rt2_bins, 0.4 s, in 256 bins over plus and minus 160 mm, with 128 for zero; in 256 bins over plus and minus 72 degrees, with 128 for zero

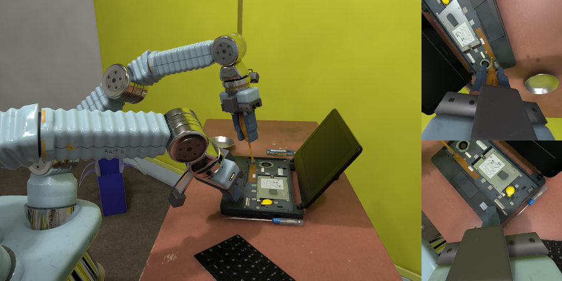R 637 -53 40, 36 50 -79, 81 -58 1, 0. L 661 136 103, 22 -2 -97, -76 62 -19, 25. Camera 666 -682 415, -11 92 -37, 99 12 -1

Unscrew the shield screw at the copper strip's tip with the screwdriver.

0 128 128 128 128 128 128 254 128 128 128 111 139 216 255
